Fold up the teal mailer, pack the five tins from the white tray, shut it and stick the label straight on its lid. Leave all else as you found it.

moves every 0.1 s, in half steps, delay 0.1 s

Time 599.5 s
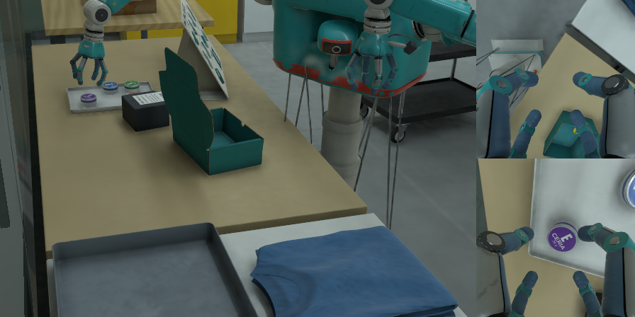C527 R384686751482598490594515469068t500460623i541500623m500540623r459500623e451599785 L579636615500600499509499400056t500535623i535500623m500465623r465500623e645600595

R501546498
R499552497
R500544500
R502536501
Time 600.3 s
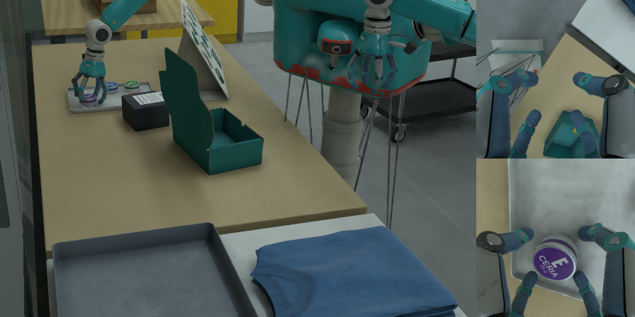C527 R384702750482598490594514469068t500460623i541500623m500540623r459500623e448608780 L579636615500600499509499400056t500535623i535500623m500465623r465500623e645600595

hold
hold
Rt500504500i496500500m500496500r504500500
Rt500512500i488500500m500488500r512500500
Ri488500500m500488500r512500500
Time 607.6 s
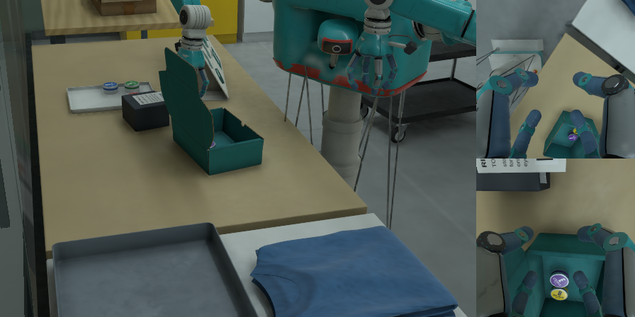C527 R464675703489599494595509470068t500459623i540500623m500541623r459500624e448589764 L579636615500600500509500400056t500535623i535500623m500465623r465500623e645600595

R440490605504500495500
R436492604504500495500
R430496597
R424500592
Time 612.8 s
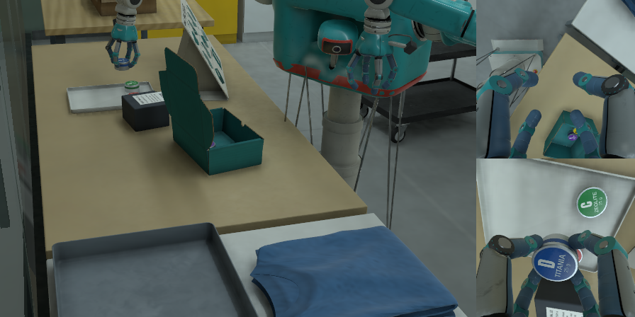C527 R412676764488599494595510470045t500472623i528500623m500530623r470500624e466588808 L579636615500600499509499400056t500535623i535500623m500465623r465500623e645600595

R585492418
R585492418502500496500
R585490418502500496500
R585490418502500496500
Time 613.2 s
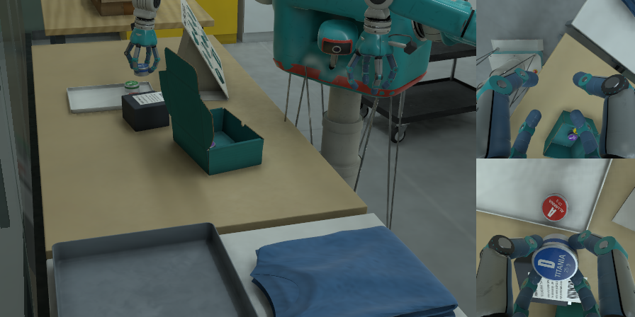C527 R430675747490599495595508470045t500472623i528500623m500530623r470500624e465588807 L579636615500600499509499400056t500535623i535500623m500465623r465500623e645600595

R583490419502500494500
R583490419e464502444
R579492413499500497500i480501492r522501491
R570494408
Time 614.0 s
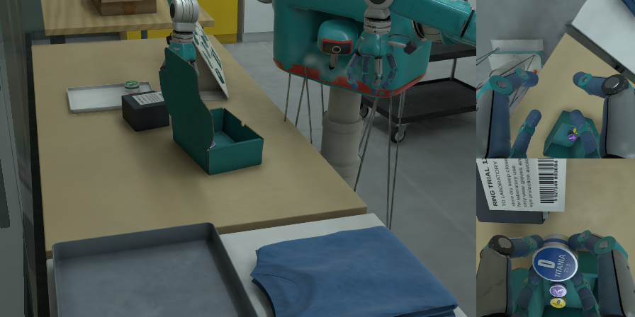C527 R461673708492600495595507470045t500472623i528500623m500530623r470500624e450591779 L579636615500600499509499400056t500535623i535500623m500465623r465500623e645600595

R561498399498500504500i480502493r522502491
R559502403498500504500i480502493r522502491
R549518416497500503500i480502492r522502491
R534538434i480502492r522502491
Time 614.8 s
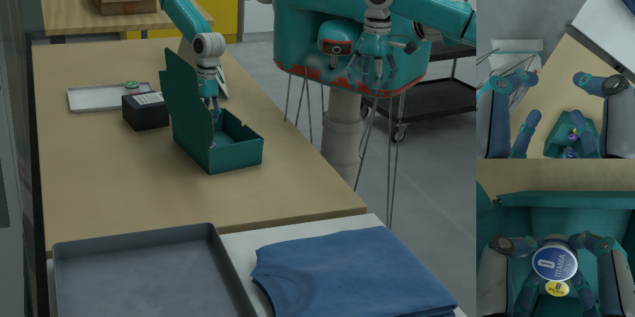C527 R476691679488599494595509470045t500472623i528500623m500530623r470500624e449603739 L579636615500600499509499400056t500535623i535500623m500465623r465500623e645601595

R497550501i480502492m499479492r522502491
R500542500i480502492m499479492r522502491
R501522503i480502492m499479492r522502491
R501504503i480502492m499479492r522502491
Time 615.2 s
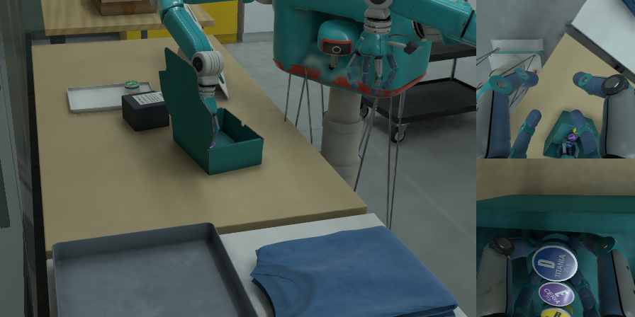C527 R475702679488599494595510470045t500472623i528500623m500530623r470500624e449610736 L579636615500600499509499400056t500535623i535500623m500465623r465500623e645600595

Ri480502492m499479492r522502491
Ri480502492m499479492r522502491
R502496501t500509497i485502495m499484495r517502494
R502498501t500503499i495501498m500494498r506501498
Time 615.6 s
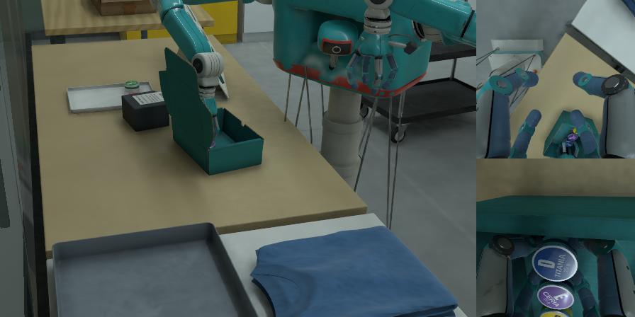C527 R475702679488599493595510470045t500472623i528500623m500530623r470500624e449611736 L579636615500600499509499400056t500535623i535500623m500465623r465500623e645600595

R502492501t500499500i501500500m500501500r499500500
R505450504t500498500i502500500m500502500r498500500
R510404506t500497500i503500500m500503500r497500500
R510386513t500496500i504500500m500504500r496500500e498428525
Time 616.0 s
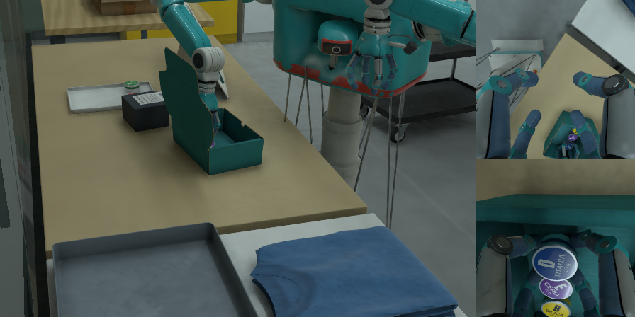C527 R476695679488599493595510470049t500470623i530500623m500532623r468500624e449609737 L579636615500600499509499400056t500535623i535500623m500465623r465500623e645601595

R504398523t500490500i511500500m500509500r491500500e499430534
R483428547502500496500
R462458571502500494500i507500500m500505500r495500499
R450478592505500493500
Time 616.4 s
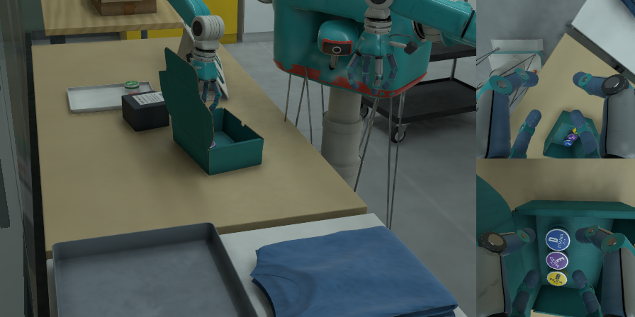C527 R474677687489599494595509470066t500461623i539500623m500540623r460500624e448595746 L579636615500600500509500400056t500535623i535500623m500465623r465500623e645600595

R445484598506500491500m500501500
R443488598505500493500
R440490599505500493500
R440488599505500493500e529482605
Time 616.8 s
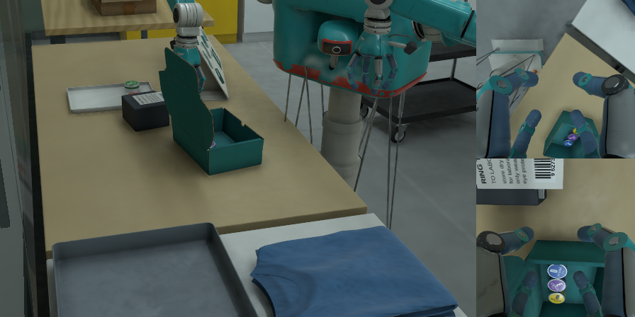C527 R462675707494600497595504470068t500459623i541500623m500541623r459500623e448592771 L579636615500600500509500400056t500535623i535500623m500465623r465500623e645601595

R442488599503500493500e536482597
R443492598502500494500
R440498599503500497500
R439502596503500499500
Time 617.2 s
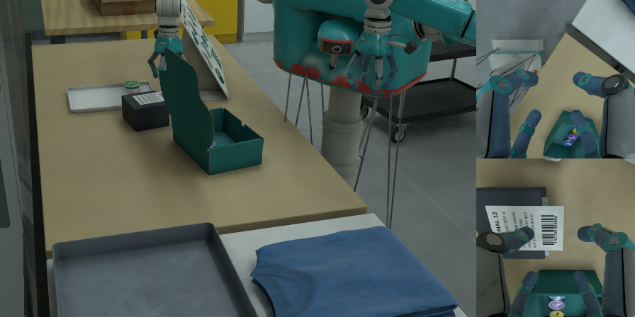C527 R449673728499600499595500470068t500459623i541500623m500541623r459500623e456589792 L579636615500600499509499400056t500535623i535500623m500465623r465500623e645600595

R439504596
R439506596
R438506598
R439506596
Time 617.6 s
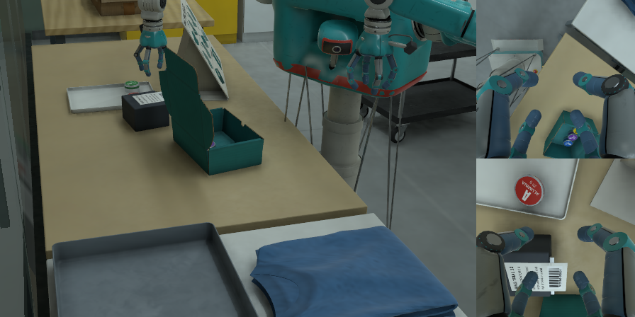C527 R436675749500600500595500470068t500459623i541500623m500541623r459500623e464588806 L579636615500600499509499400056t500535623i535500623m500465623r465500623e645600595

R439508596
R440512594
R443516593
R445532588
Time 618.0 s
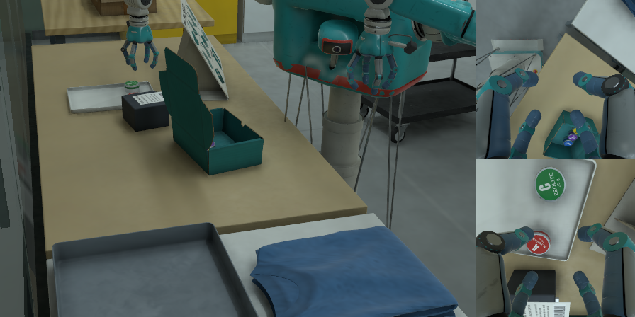C527 R423678769501600499595499470068t500459623i541500623m500541623r459500623e469587811 L579636615500600499509499400056t500535623i535500623m500465623r465500623e645600595

R451546577
R470532546
R489508517501500503500
hold
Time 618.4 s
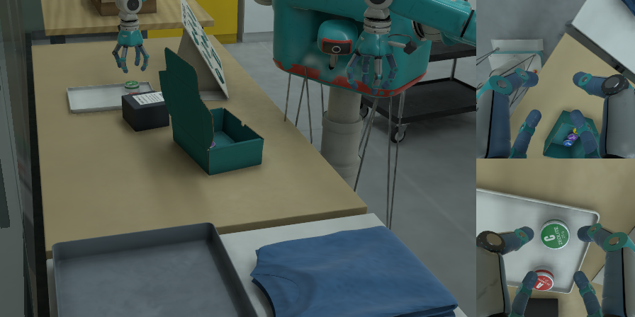C527 R414685782501600499595499470068t500459623i541500623m500541623r459500623e467589809 L579636615500600499509499400056t500535623i535500623m500465623r465500623e645600595

hold
hold
R500498500
R501512498
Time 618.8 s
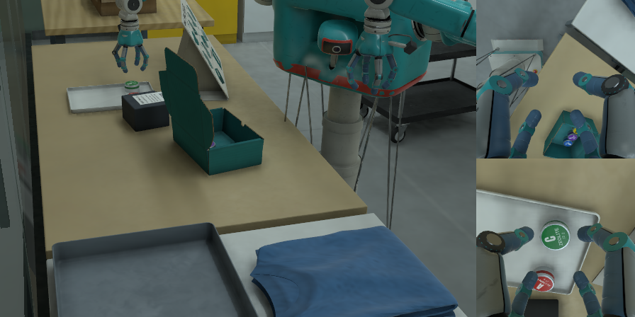C527 R414685782500600500595500470068t500459623i541500623m500541623r459500623e467589809 L579636615500600499509499400056t500535623i535500623m500465623r465500623e645600595

R501538498
R498552499
R497548501
R500538500
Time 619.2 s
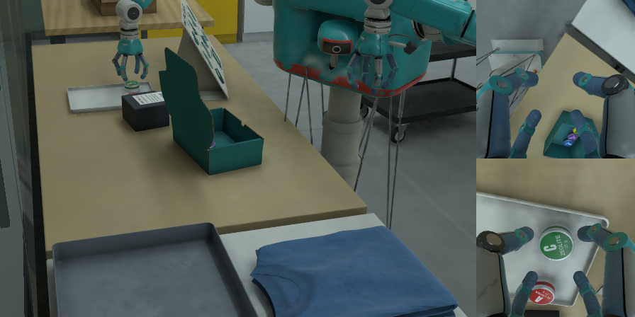C527 R414694782500600500595500470068t500459623i541500623m500541623r459500623e464591806 L579636615500600499509499400056t500535623i535500623m500465623r465500623e645600595

R502536501
R501528503e484510481
R499512502
hold
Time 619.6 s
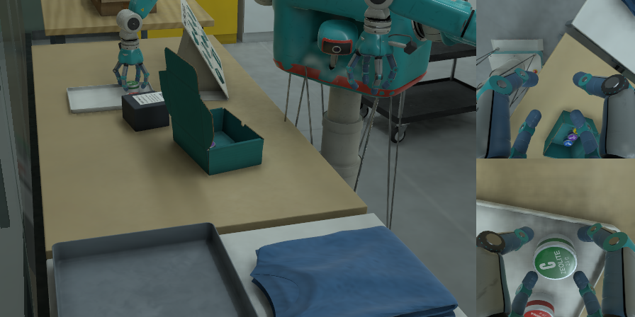C527 R414701782500600500595500470068t500459623i541500623m500541623r459500623e460594802 L579636615500600499509499400056t500535623i535500623m500465623r465500623e645600595

hold
hold
hold
Rt500504500i496500500m500496500r504500500
Rt500512500i488500500m500488500r512500500
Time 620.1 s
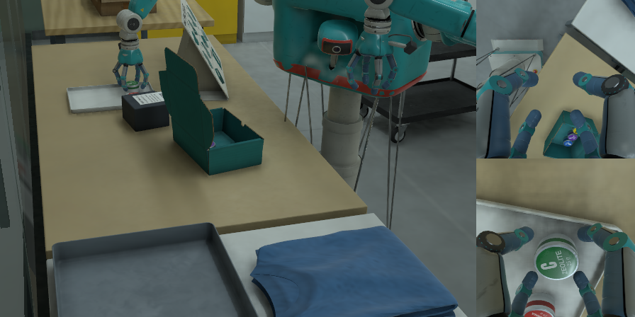C527 R414701782500600500595500470068t500460623i541500623m500541623r459500623e460594802 L579636615500600499509499400056t500535623i535500623m500465623r465500623e645600595

Ri488500500m500488500
Rt500512500i487500500m500488500r512500500
Rt500512500i487500500m500487500r512500500
Rt500502500i497500499m500496499r503500500
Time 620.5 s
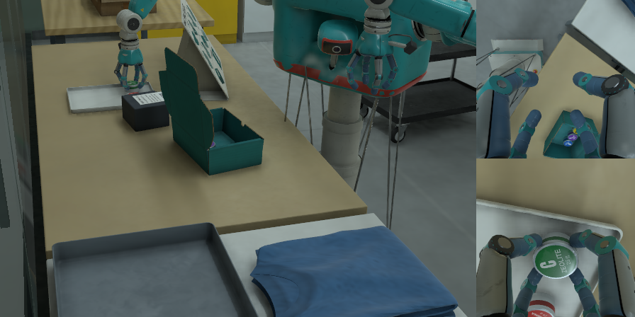C527 R414701782500600500595500470046t500471624i529500624m500531624r470500623e460594802 L579636615500600499509499400056t500535623i535500623m500465623r465500623e645600595

Rt500506497i489500495m500488495r510500496
Rt500512494i482500491m500480491r518500492
Rt500514494i479500491m500479491r521500491
Ri480500492r520500492
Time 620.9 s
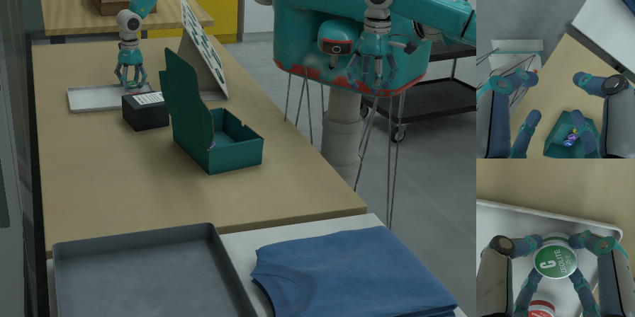C527 R414701782500600500595500470044t500472623i528500623m500529623r471500623e460594802 L579636615500600499509499400056t500535623i535500623m500465623r465500623e645600595

hold
hold
R503448499
R507398494
R516382481
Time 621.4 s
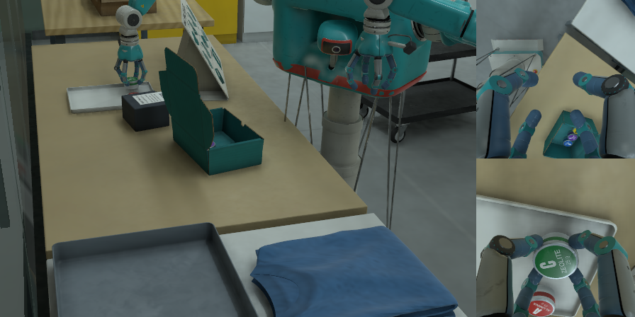C527 R414694782500600500595500470044t500472623i528500623m500529623r471500623e461593804 L578636615500600499509499400056t500535623i535500623m500465623r465500623e645600595

R530396463
R542428439
R554456421
R563476409
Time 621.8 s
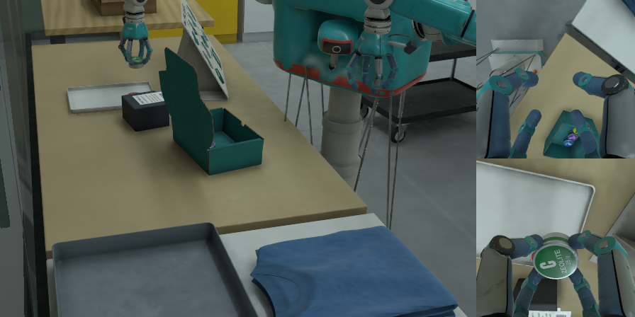C527 R421676772499600500595501470044t500472623i528500623m500529623r471500623e470587813 L579636615500600499509499400056t500535623i535500623m500465623r465500623e645600595

R568488402499500497500
R569494401
R569494401
R571492401
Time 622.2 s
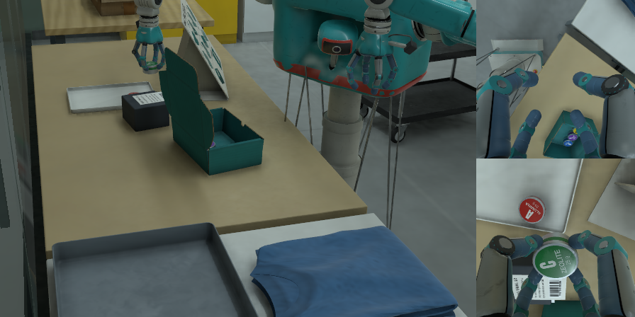C527 R436674751500600500595500470044t500472623i528500623m500529623r471500623e467587809 L579636615500600499509499400056t500535623i535500623m500465623r465500623e645600595

R570492403
R570494403e456506434
R571494401e454504423
R571494401e456502413
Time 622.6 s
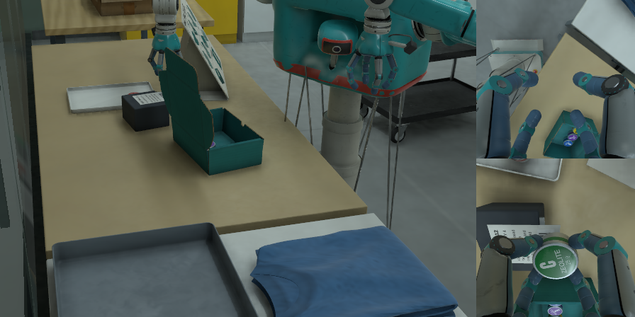C527 R451673730500600500595500470044t500472623i528500623m500529623r471500623e459589798 L579635615500600499509499400056t500535623i535500623m500465623r465500623e645600595

R573498405
R573498405
R573496405
R573496405
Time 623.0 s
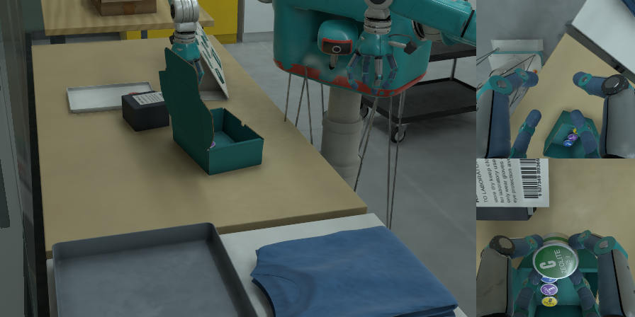C527 R466673709499600500595501470044t500472623i528500623m500529623r471500623e450590777 L579636615500600499509499400056t500535623i535500623m500465623r465500623e645600595

R573498405e491510380
R573498407499500497500e504506379
R573496407e513508382
R573496407e524510382
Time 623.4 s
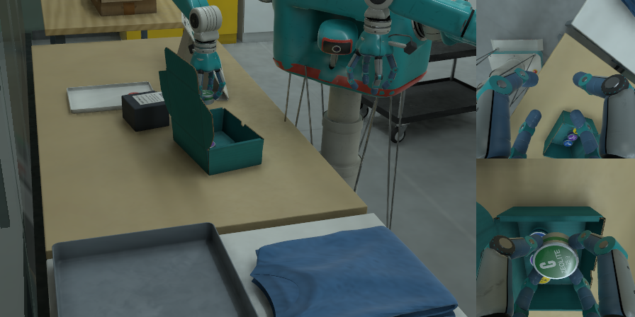C527 R482673688500600500595500470044t500472623i528500623m500529623r471500623e448593750 L579636615500600499509499400056t500535623i535500623m500465623r465500623e645600595

R572498408
R563516420
R547538437
R527570466
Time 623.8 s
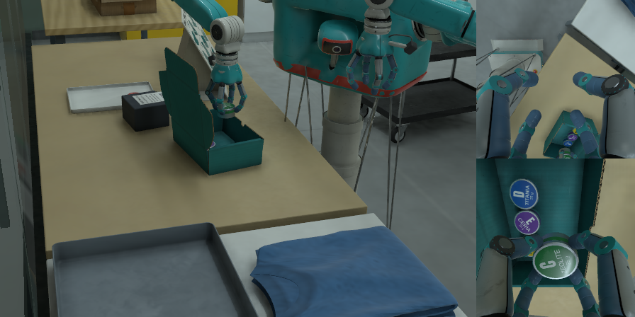C527 R496676670500600500595500470044t500472623i528500623m500529623r471500623e454596727 L579636615500600499509499400056t500535623i535500623m500465623r465500623e645600595

R509590489
R502584501
R499566502
R500550500i481500493m499480492e506530491
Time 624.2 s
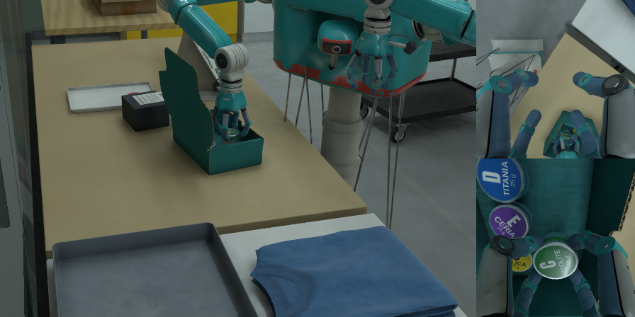C527 R498694667500600500595500470044t500472623i528500623m500529623r471500623e457608719 L579636615500600499509499400056t500535623i535500623m500465623r465500623e645600595

R501542503e505522493
R501524503
hold
hold
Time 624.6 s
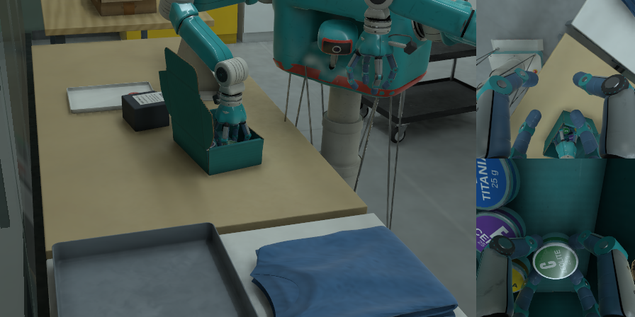C527 R498701667500600500595500470044t500472623i528500623m500529623r471500623e458613717 L579636615500600499509499400056t500535623i535500623m500465623r465500623e645600595

hold
Rt500510496i486500495m499485494r515500494
Rt500504499i495500499m500495499r505500499
Rt500499500i501500500m500501500r499500500
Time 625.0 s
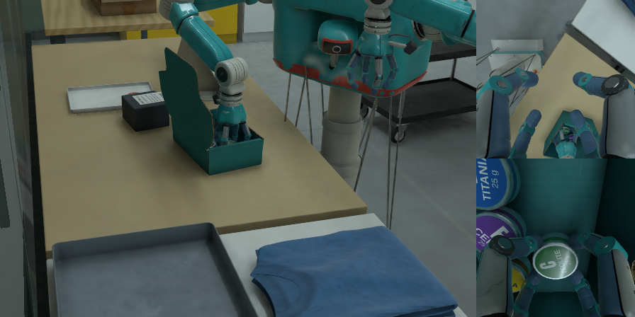C527 R498701667500600500595500470044t500472623i528500623m500529623r471500623e458613717 L579636615500600499509499400056t500535623i535500623m500465623r465500623e645600595

Rt500498500i502500500m500502500r498500500
Rt500497500i503500500m500503500r497500500
Rt500496500i504500500m500504500r496500500
Rt500492500i508500500m500507500r492500500
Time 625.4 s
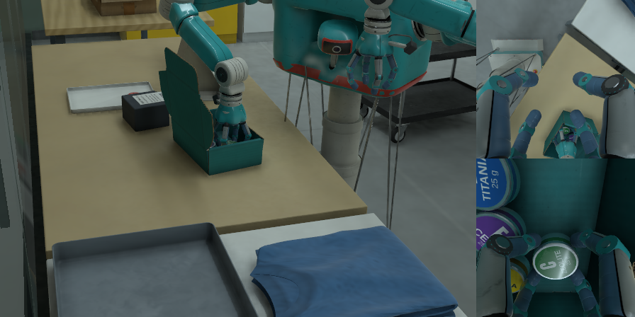C527 R498702667500600500595500470050t500469623i531500623m500532623r468500623e458613717 L579636615500600499509499400056t500535623i535500623m500465623r465500623e645600595

Rr491500500
Rt500496500r494500500
Rr498500500
R500488500r501500500
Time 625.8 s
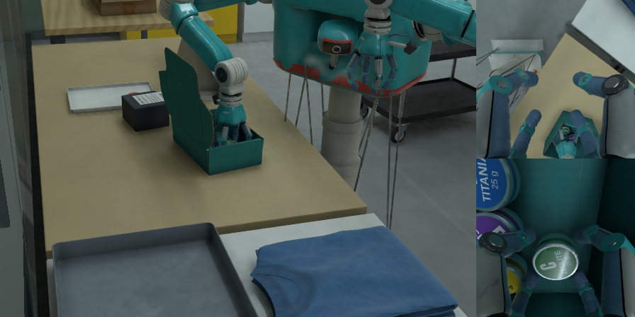C527 R498702667500600500595500470063t500462623i538500623m500538623r460500623e458613717 L579636615500600499509499400056t500535623i535500623m500465623r465500623e645600595

R502448501r501500500
R502406501r501500500
R500392506
R491400516
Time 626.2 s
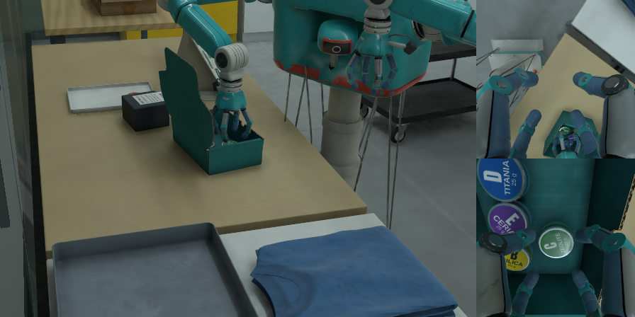C527 R498689667500600499595500470063t500462623i538500623m500539623r461500623e457607719 L579636615500600499509499400056t500535623i535500623m500465623r465500623e645600595

R471430540
R450460564e468466578
R438480583e468474595
R434488588e473478603
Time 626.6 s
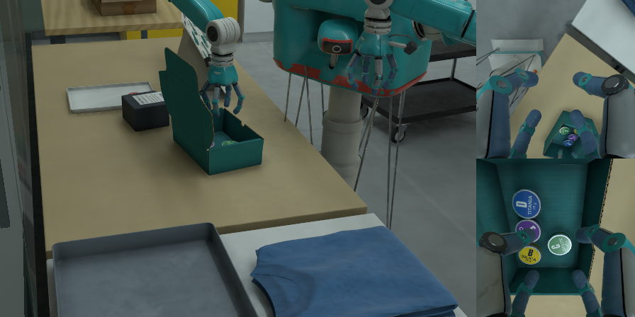C527 R490676676500600499595500470063t500462623i538500623m500539623r461500623e452597730 L579635615500600499509499400056t500535623i535500623m500465623r465500623e645600595

R431492589
R431490589
R431490591
R431490591
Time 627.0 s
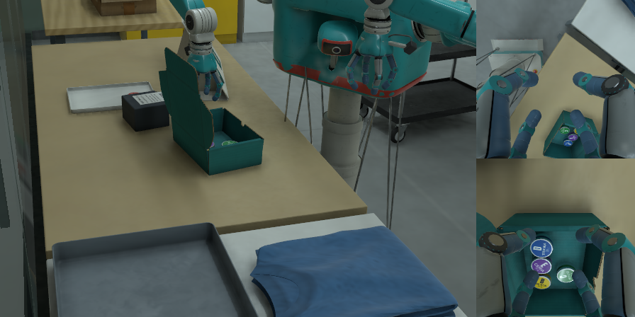C527 R475675695500600499595499470063t500462623i538500623m500539623r461500623e448593754 L579636615500600499509499400056t500535623i535500623m500465623r465500623e645601595

R431492591
R431492591501500503500e522484606
R431492591e529484594
R432490587
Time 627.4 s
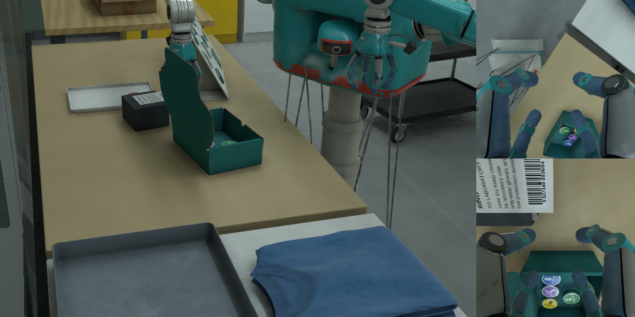C527 R460674715500600500595500470063t500462623i538500623m500539623r461500623e450591778 L579635615500600499509499400056t500535623i535500623m500465623r465500623e645600595

R428496585
R425502584
R422508580
R421514578
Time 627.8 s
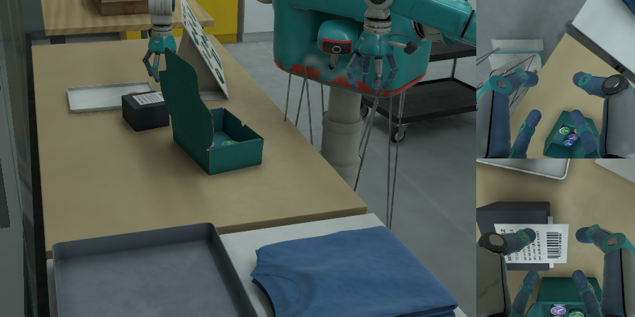C527 R444674733500600500595500470063t500462623i538500623m500539623r461500623e457589796 L579636615500600499509499400056t500535623i535500623m500465623r465500623e645600595

R421518576
R424522575
R428536570
R436546562
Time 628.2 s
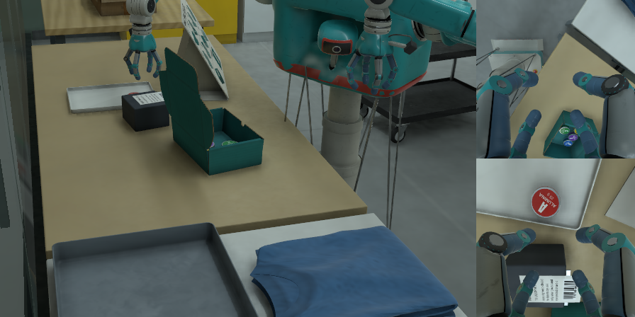C527 R427679749501600500595499470063t500462623i538500623m500539623r461500623e461589802 L579636615500600499509499400056t500535623i535500623m500465623r465500623e645600595

R461532538
R486510514
hold
hold
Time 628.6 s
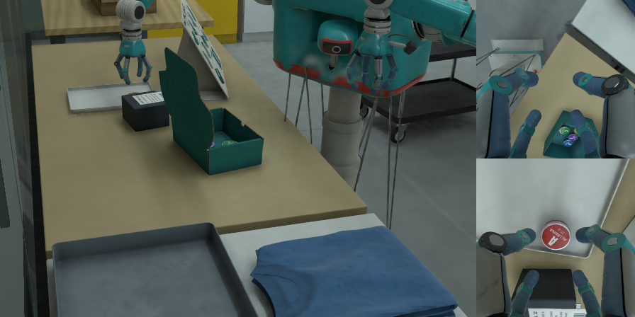C527 R420685755501600500595499470063t500462623i538500623m500539623r461500623e460591801 L579636615500600499509499400056t500535623i535500623m500465623r465500623e645600595

hold
hold
R501522498
R501548498
R502554501
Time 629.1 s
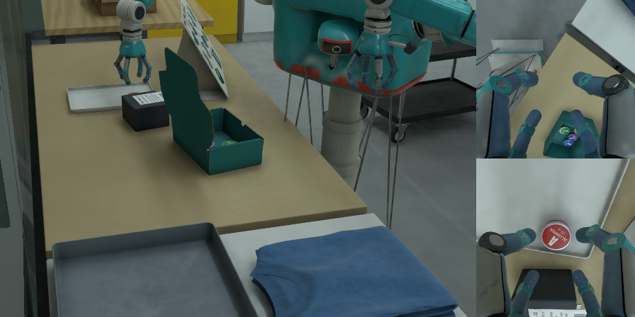C527 R420687755500600500595500470063t500462623i538500623m500539623r461500623e459592801 L579636615500600499509499400056t500535623i535500623m500465623r465500623e645600595

R502544501e485512479
R502538501
R500532500
R499520502
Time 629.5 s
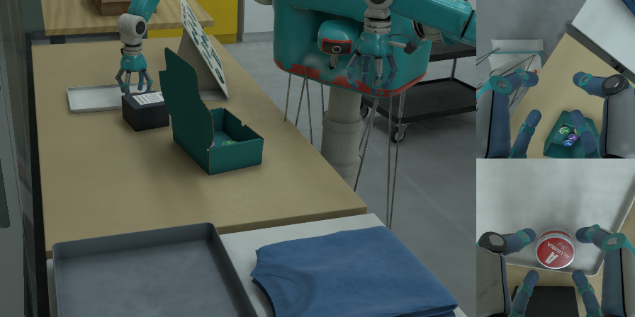C527 R420698755500600500595500470063t500462623i538500623m500539623r461500623e456595796 L579636615500600499509499400056t500535623i535500623m500465623r465500623e645600595

hold
R502496501
hold
hold
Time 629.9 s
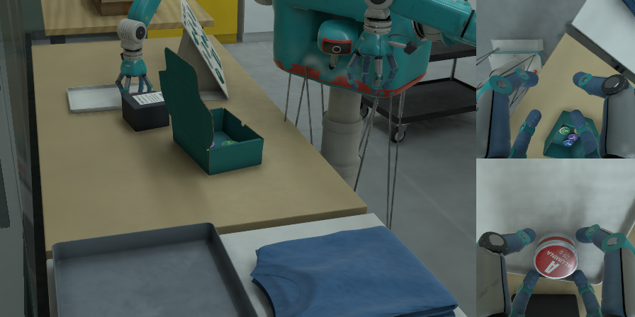C527 R420701755500600500595500470063t500462623i538500623m500539623r461500623e455597795 L579636615500600499509499400056t500535623i535500623m500465623r465500623e645600595

hold
Rt500508500i491500500m500491500r508500500
Rt500512500i488500500m500488500r512500500
Rt500512500i488500500m500488500r512500500
Rt500512500i488500500m500487500r512500500
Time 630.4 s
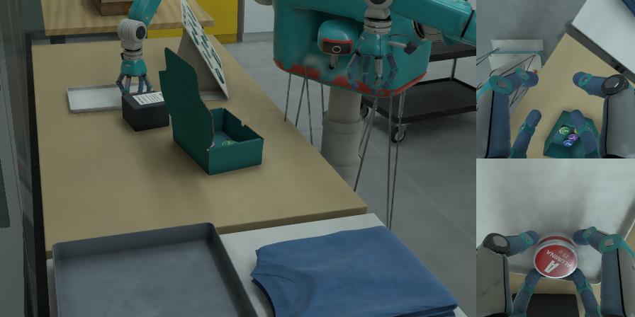C527 R420701755500600500595500470051t500468623i533500623m500533624r467500623e455597795 L579636615500600499509499400056t500535623i535500623m500465623r465500623e645600595

Rt500503499i496500499m500495498r503500499
Rt500507496i488500495m500487494r511500495
Rt500513493i481500491m500479490r519500491
Rt500515494i479500491m500478491r520500492
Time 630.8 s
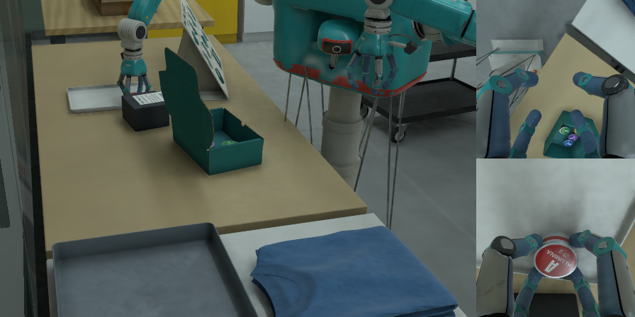C527 R420701755500600500595500470045t500471624i529500624m500530624r470500624e455597795 L579636615500600499509499400056t500535623i535500623m500465623r465500623e645600595

Ri480500492m500479492
hold
hold
R503448499
R506398496
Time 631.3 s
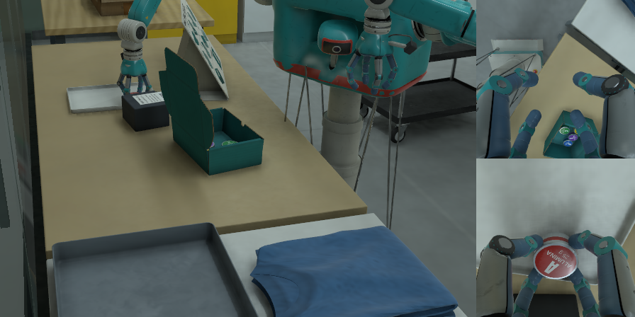C527 R421700755501600500595499470044t500472623i528500623m500529623r471500623e455597795 L579636615500600499509499400056t500535623i535500623m500465623r465500623e645600595

R521382485
R540398471
R556428452
R571454436
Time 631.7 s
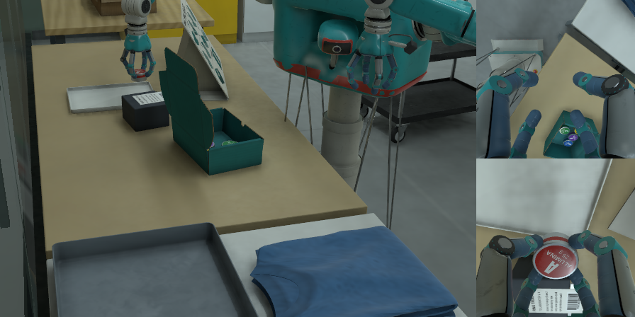C527 R426678750500600500595500470044t500472623i528500623m500529623r471500623e461590803 L579635615500600499509499400056t500535623i535500623m500465623r465500623e645600595

R584474426
R589486424
R589490420
R588492417e467498439
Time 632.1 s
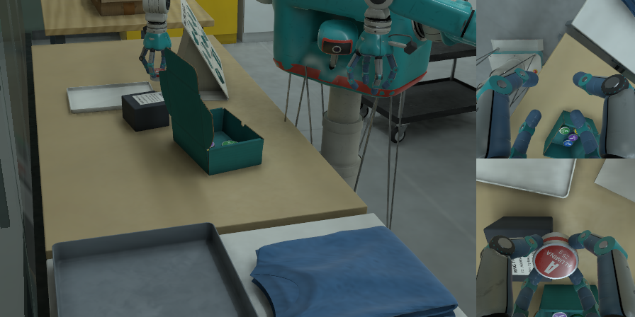C527 R444673735500600500595500470044t500472623i528500623m500529623r471500623e460589800 L579636615500600499509499400056t500535623i535500623m500465623r465500623e645600595

R585494414e462500424
R580496410e462504409
R578500411
R576498408
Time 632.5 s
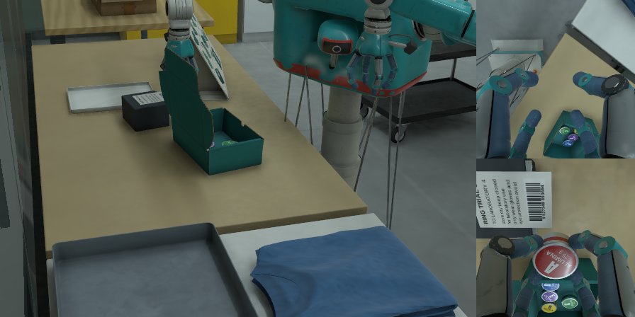C527 R462673716499600500595501470044t500472623i528500623m500529623r471500623e452590784 L579636615500600499509499400056t500535623i535500623m500465623r465500623e645600595

R578496409
R576496408
R576496408499500497500e500506377
R576500410
